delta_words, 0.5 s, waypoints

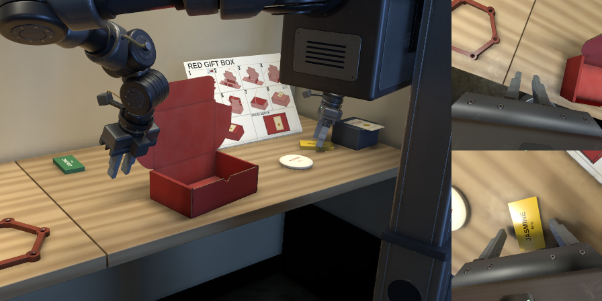R 329 559 1720, -23 97 1, 7 1 100, 88. L -210 433 1075, -32 90 31, 70 0 72, 23. Base. Camera 590, 1 33 94, 100 -4 0

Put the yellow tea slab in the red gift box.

R down 14 tipaway 0 L right 0 B500500500
